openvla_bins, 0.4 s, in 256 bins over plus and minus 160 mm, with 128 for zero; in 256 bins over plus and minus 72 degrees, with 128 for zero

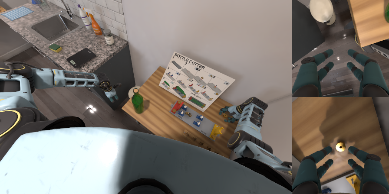R 591 141 724, 0 45 89, 39 82 -41, 38, tips 19 -27 131, 19 27 131, -19 27 131, -19 -27 131. L -246 4 749, 0 44 90, 53 76 -37, 33, tips 19 25 131, 19 -25 131, -19 -25 131, -19 25 131. Base. Camera 744, 0 -45 -90

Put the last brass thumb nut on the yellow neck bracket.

128 132 135 128 128 128 86 128 128 128 128 128 128 128 128 128 128 128 128 128 128 128 128 128 128 76 128 128 128 128 128 128 128 128 128 128 128 128 128 128 128
